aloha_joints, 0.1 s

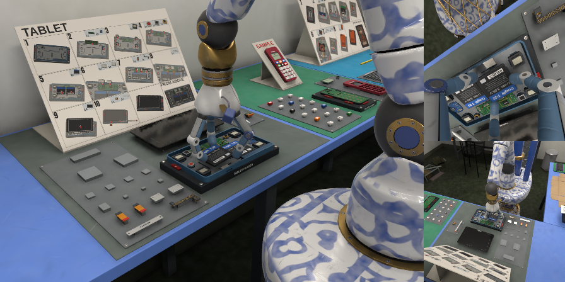R joints -3 19 -3 123 2 38 -31, 430 3 38, -1 1 -100, 87 49 0, 64, tips 0 -41 143, 32 19 142, -36 21 143. Torso joints 413. Base. Camera -84 497 419, 65 -61 -45, -68 -73 -1
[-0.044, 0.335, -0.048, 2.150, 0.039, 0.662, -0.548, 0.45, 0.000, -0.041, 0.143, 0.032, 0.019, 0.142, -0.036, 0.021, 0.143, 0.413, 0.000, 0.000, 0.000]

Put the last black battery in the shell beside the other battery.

[-0.041, 0.347, -0.046, 2.153, 0.042, 0.646, -0.551, 0.34, 0.000, -0.037, 0.142, 0.030, 0.018, 0.141, -0.032, 0.017, 0.142, 0.413, 0.000, 0.000, 0.001]
